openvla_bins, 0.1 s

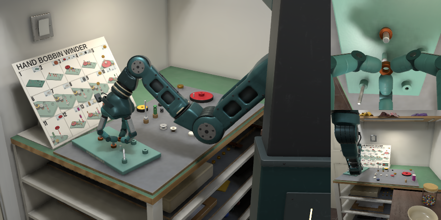R -138 95 1291, 2 91 41, 96 -14 26, 14, tips 0 -15 136, 14 8 136, -13 7 136. Base. Camera 664, -2 -91 -40

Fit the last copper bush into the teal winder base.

127 129 127 128 128 128 0 128 128 128 128 128 128 128 128 128 128 128 128
